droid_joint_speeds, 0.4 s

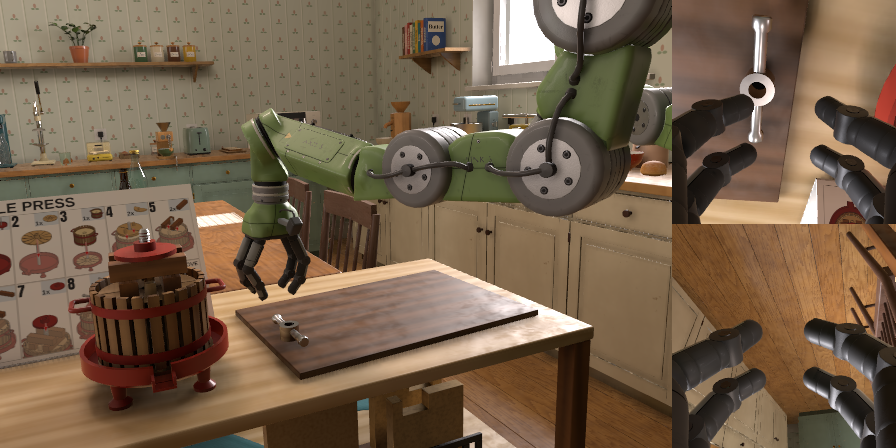R joints 30 -3 92 35 43 -123 -47, 548 -467 281, 36 -21 -91, 50 86 0, 26, tips 19 -21 146, 18 21 146, -18 21 147, -18 -21 146. L joints 10 11 64 28 43 -124 -63, 599 284 113, 5 1 -100, 11 99 2, 38, tips 18 27 147, 18 -27 147, -18 -27 146, -18 27 146. Torso joints 680. Base. Camera -209 774 413, 77 -60 -21, -62 -78 -4

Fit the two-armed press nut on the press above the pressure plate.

[0.00, 0.00, 0.00, 0.00, 0.00, 0.00, 0.00, 0.79, 0.000, 0.000, 0.000, 0.000, 0.000, 0.000, 0.000, 0.000, 0.000, 0.000, 0.000, 0.000, -0.09, 0.07, -0.25, -0.05, -0.10, 0.18, -0.09, 0.70, 0.000, 0.000, 0.000, 0.000, 0.000, 0.000, 0.000, 0.000, 0.000, 0.000, 0.000, 0.000, 0.000, 0.000, 0.000, 0.000]
